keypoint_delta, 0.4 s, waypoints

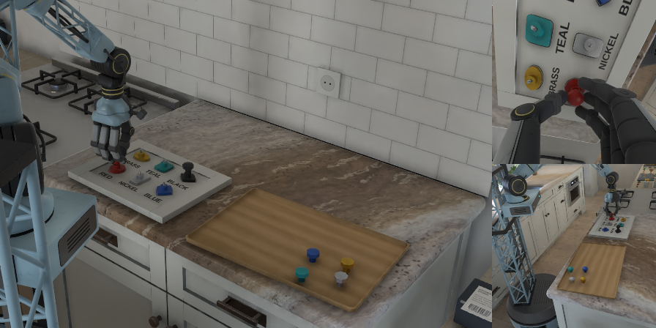R -347 926 1785, 0 100 -1, -45 -1 -89, 27, tips 0 -23 176, 30 15 177, 0 27 178, -30 14 176. Camera 1913, 1 47 88, 100 -2 0

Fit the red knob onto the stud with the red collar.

R500500500497500486506501515t500509497i500500500m500487497r500500500
